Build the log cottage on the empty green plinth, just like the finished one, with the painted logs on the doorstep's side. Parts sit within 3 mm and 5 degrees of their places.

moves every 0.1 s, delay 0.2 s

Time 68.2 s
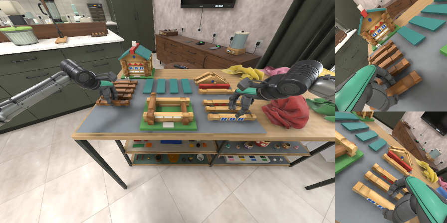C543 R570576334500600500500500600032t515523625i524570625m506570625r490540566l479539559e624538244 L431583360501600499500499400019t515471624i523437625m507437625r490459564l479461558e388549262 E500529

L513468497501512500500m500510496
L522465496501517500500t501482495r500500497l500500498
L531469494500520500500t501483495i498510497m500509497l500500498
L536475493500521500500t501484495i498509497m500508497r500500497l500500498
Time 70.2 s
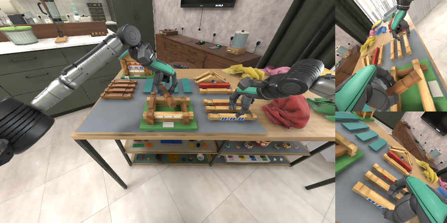C543 R570576334500600500500500600032t515523625i524570625m506570625r490540566l479539559e624538244 L502561344499600499405499470019t515471624i524437626m506437625r490458556l478458551e424543288 E500529

L530514493500517499500
L518515496500513500500
L507511498t501487496
hold
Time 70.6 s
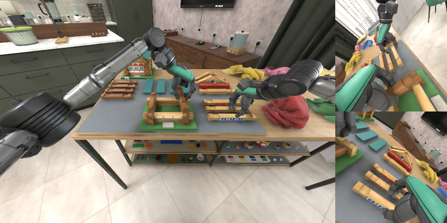C543 R570576334500600500500500600032t515523625i524570625m506570625r490540566l479539559e624538244 L517566342500600499400500496019t515471624i523437625m506437625r490458556l478458551e435544290 E500529

hold
hold
Lt501485496i499508498m500507497
R500504500 L500502500501501500500
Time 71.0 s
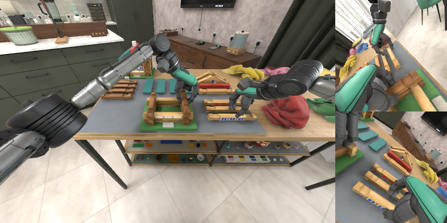C543 R570576334500600500500500600032t515523625i524570625m506570625r490540566l479539559e624538244 L518568341499600499400499499019t515471624i523437625m506437625r490458556l478458551e436544290 E500529

R500511500 L501506499501502499500
R500517500 L501509499501502499500
R500517500 L500509499501501500500
R500512499 L500507500
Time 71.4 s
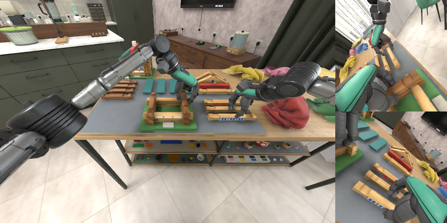C543 R570578334500600500500500600032t515523625i524570625m506570625r490540566l479539559e624538244 L518569341500600500400500501019t515471624i523437626m506437625r490458556l478458551e436545290 E500529

R500506499 L500506500t500486496i499507498
L500504500
hold
hold
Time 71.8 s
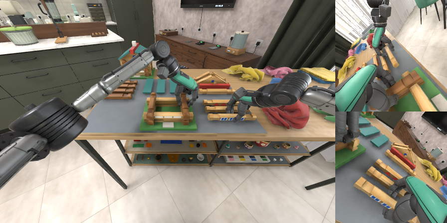C543 R570583334500600500500500600032t515523625i524570625m506570625r490540566l479539559e624539243 L518572341500600501400500502019t515471624i523437626m506437625r490458556l478458551e435547290 E500529

R500500500t500503500i500498500m500497500 L500501499t500490497i500505498m500505498
R500501500t500506500i500496500m500495500 Lt500497499i500502499m500502499
Ri500496500m500495500 Lt500501500i500499500m500499500
R499501500t499505500i500495500m500495500 L500500500t500501500i500498500m500498500
Rt499504500i500495500m500496500 L500499500t500501500i500498500m500498500
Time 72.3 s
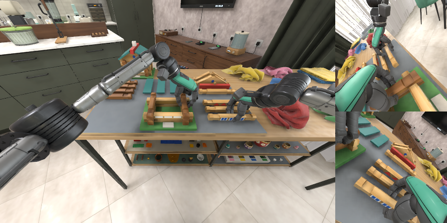C543 R570584335500600500500500600025t516527625i524567625m506567626r490540566l479539559e624539243 L518573341500600501400500501020t515472624i524437625m506437625r490458556l478458551e435547290 E500529

R500499499t501510497i499496499m500495498r500500499l500500499 L500496500t500502500i500497500m500498500
Rt502522492i499491497m499490495r500500497l500500497 L500486500500498500500t500505500i500494500m500495500r500501501l500501501
R500496499t503524491i499490496m499489495 L498477500500494500500t500504500r501503503l501502503
R499488500t502520493i499491497m500490496r500500497 L486475503500488500500t500502500i500497500r500501506l501502505
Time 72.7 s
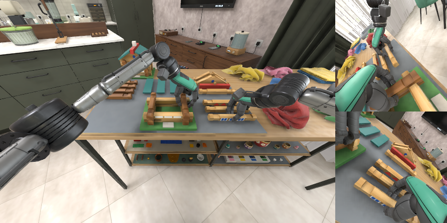C543 R570584334500600500500500600020t515530624i523565625m506565626r490540565l479539559e624539243 L518572341500600501400500501025t514474624i524434625m507434625r490458556l478458551e436546290 E500529

R497477500i498489497m500489496r500500497l501501498 L472480507500483500500r500501505l500501503
R490465500t502520493l501501498 L461489510500480499500l500500502e465497494
R482458499r500500497l501501498e495492516 L457497511500479499500r500500502l500500502e462500490
R471459498t502519494r500500497l500500498 L455502512499479500500r500500502e464502488
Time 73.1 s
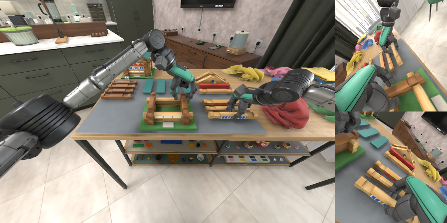C543 R570578334500600500501500600019t515531624i523565625m507565625r490540561l479540556e623538245 L511563343500600501401500483032t514477624i524429625m507430625r490460562l478461555e426544289 E500529

R461464497t502518494i499490497l500500498 L456503511499479500500r500500502e467502487
R452474496m499490496r500501497l500500498 L456503511500479500500r500500502l501500502
R448481496t501517494i499491497l500501498 L455503512500479500500r500500502
R445488496t501517495m500491497 L455502513500479500500
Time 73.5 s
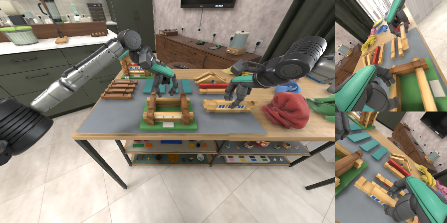C543 R559564334500600500500500600019t516531624i523565625m506564625r490540559l479540553e620536253 L496563347500600500409500458032t514477624i524429625m507430625r490460564l478461557e416545285 E500529

R444494496t501516495r499501499e469497539 L455502513499480500500r500500501l500500501
R444498496t501517495e466496537 L456502513500480500500
R444499496r499502499e463497535 L456503513500479501500
R444499496e459498533 L457503514500479501500
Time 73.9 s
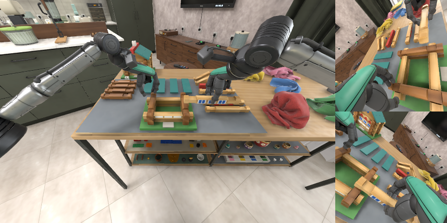C543 R535558332500600500500500600019t515530624i523564625m507564625r490542556l479541551e606535272 L475564353501600500427501431032t514477624i524429625m507430625r490460566l479461559e403545277 E500529

R445501496e459497529 L457504515499479500500
R449505496 L457504517500479500500
R455509497 L457504518500479500500
R468514497 L459504519500479500500
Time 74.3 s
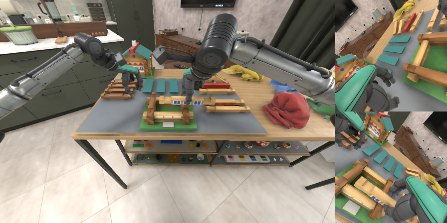C543 R515558330500600499500501600019t515530624i523564625m507564625r490543556l478542551e593534282 L460566358501600500447500415032t514477624i524429625m507430625r490460566l478461559e398544274 E500529

R482515498 L460505521500480500500
R494511499 L461509521500480501500
R499504500t501516495i499492498 L464513519500480501500e500498501
L474517514500483501500
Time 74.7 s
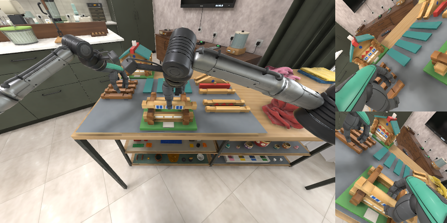C543 R501564329501600500500500600019t515530624i523564625m507564625r490543556l478542551e582536287 L441568367502600499477500403032t514477624i524429625m507430625r490460566l478461559e396544272 E500529

L484517509500487500500
L494512503500493500500
hold
Ri499493498
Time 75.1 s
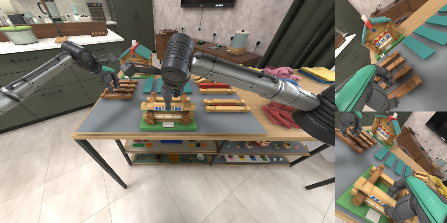C543 R501564329500600500500500600019t515530624i523564625m507564626r490543556l478542551e582537287 L431575372502600499499499400032t514477624i524429625m507430625r490460566l478461559e396545272 E500529

Rm499492497
Rt501515496 L500500500
R500501500
R500505500500499499500
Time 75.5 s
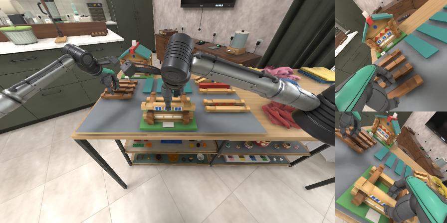C543 R501564329500600500500500600019t515530624i523564625m506564626r490543556l478542551e582537287 L431575372501600499500499400032t514477624i524429625m507430625r490460566l478461559e396545272 E500529

R501507500
R501508499
R500507499
R500507500
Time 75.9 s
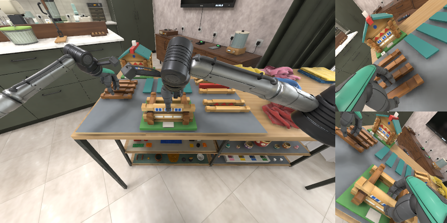C543 R501566330501600500500500600019t515530624i523564625m506564626r490543556l478542551e582537287 L431575372501600499500499400032t514477624i524429625m507430625r490460566l478461559e396545272 E500529

R500504500
hold
hold
R500500500t501511497i500495499m500494498
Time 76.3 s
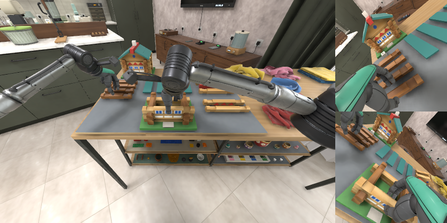C543 R501569330501600500499500600019t515530624i523564625m506564626r490543556l478542551e583539287 L431575372501600499500499400032t514477624i524429625m507430625r490460566l478461559e396545272 E500529

R500501500t500504499i500498499m500498499
R500500500t500499500i500501500m500501500
R500499499500499500500t500499500m500501500
Rt500498500i500502500m500502500
R500496500t500498500i500502500m500502500
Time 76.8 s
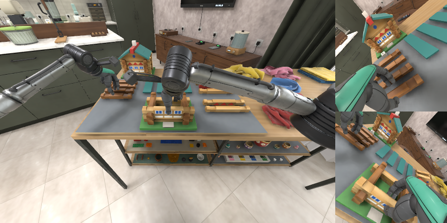C543 R501569330501600500499500600022t515529624i523566625m506565626r490543556l478542551e583539287 L431575372501600499500499400032t514477624i524429625m507430625r490460566l478461559e396545272 E500529

R500488500t500495500i500505500m500505500r500499501l500499501
R503480500i500503500r500499502l500499504
R516478502r500498506l500499503e512488495
R532481506500501500500r500499504l501498504
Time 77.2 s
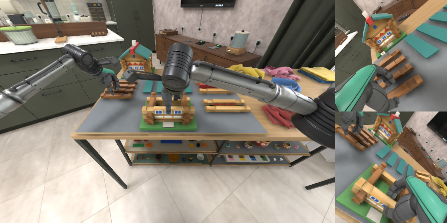C543 R501566329501600500499500600029t515525624i523569625m506569626r490542557l478541552e583537287 L431575372501600499500499400032t514477624i524429625m507430625r490460566l478461559e396545272 E500529

R545490508m500500499r501497504l501498503
R552499508r500499505l501499503
R554504509
R553505509l500500502e539503470
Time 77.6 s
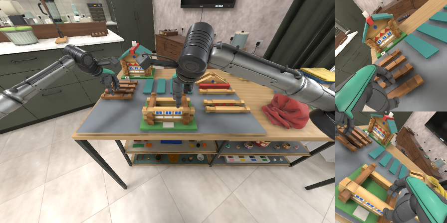C542 R514560332501600500499500600032t515523624i523570625m506571625r490540562l479539557e595536281 L431576372501600499500499400032t514477624i524429625m507430625r490460566l478461559e396545272 E500529

R553506510e535501469
R553506510500501500500l500500501e532501468
R553507511e528502469
R552508513e523501471
